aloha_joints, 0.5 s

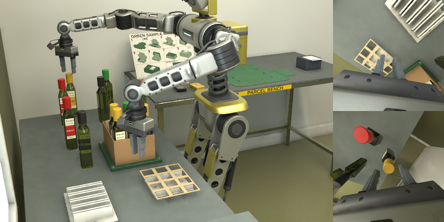R joints 97 42 -110 38 106 -84 -46, 569 -450 1004, 0 0 -100, 65 -76 0, 56. L joints 103 66 -123 94 -86 68 57, 437 391 922, 0 0 -100, 52 -85 0, 22. Torso joints 462. Base. Camera 714 1587 1522, -28 -89 -35, -95 31 -3
[1.797, 1.149, -2.154, 1.632, -1.499, 1.191, 0.992, 0.20, 1.687, 0.726, -1.927, 0.664, 1.850, -1.468, -0.805, 0.51, 0.462, 0.000, 0.000, 0.000]

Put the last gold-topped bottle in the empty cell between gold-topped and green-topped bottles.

[1.797, 1.149, -2.154, 1.632, -1.499, 1.191, 0.992, 0.20, 1.618, 0.720, -1.910, 0.651, 1.843, -1.414, -0.810, 0.51, 0.462, 0.000, 0.000, 0.000]
